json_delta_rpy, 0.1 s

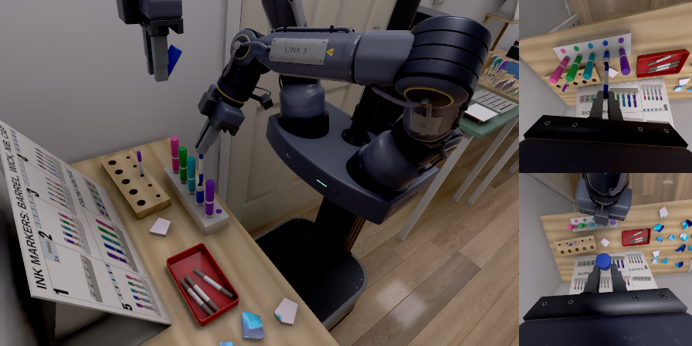R 551 -81 400, 0 0 -100, 7 100 0, 19. L 468 -78 216, 41 -14 -90, 32 95 0, 8. Base. Camera 760 401 631, -54 -54 -65, -77 62 12

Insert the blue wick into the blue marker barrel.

{"right": {"grip": 0.00}, "left": {"position": {"x": 0.4, "y": -0.5, "z": -1.8}, "grip": 0.00}}
